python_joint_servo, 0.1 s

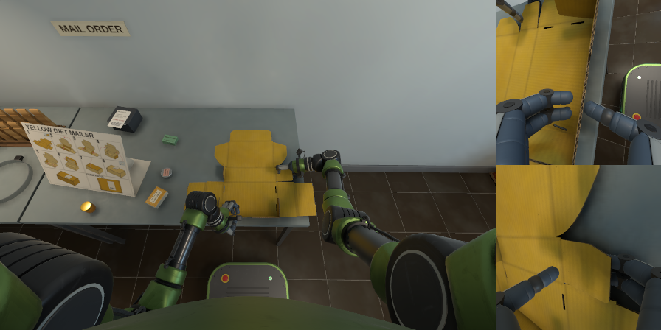R joints 14 20 49 67 -90 59, 570 -169 20, 14 46 -88, 3 -89 -46, 48, tips 0 -33 129, 12 32 131, -12 32 131. L joints -16 -18 108 27 -101 8, 356 45 64, 38 -43 -82, -92 -6 -40, 13, tips 0 15 127, 12 -15 129, -12 -15 129. Torso joints 715. Base. Head 0 60. Camera 100 -1 924, 50 0 -87, 0 -100 0
right.servo_j([0.243, 0.355, 0.859, 1.161, -1.570, 1.035])
right.gripper.move(0.048)
right.move_thumb(0.000, -0.033, 0.129)
right.move_index(0.012, 0.032, 0.131)
right.move_middle(-0.012, 0.032, 0.131)
left.servo_j([-0.284, -0.310, 1.892, 0.466, -1.759, 0.145])
left.gripper.move(0.013)
left.move_thumb(0.000, 0.015, 0.127)
left.move_index(0.012, -0.015, 0.129)
left.move_middle(-0.012, -0.015, 0.129)
torso.move(0.715)
base.move(0.000, 0.000, 0.000)
head.move(-0.002, 1.048)

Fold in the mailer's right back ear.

right.move_index(0.012, 0.031, 0.131)
right.move_middle(-0.012, 0.031, 0.131)
left.servo_j([-0.313, -0.296, 1.992, 0.471, -1.841, 0.299])
left.gripper.move(0.021)
left.move_thumb(0.000, 0.019, 0.129)
left.move_index(0.012, -0.018, 0.130)
left.move_middle(-0.012, -0.019, 0.130)
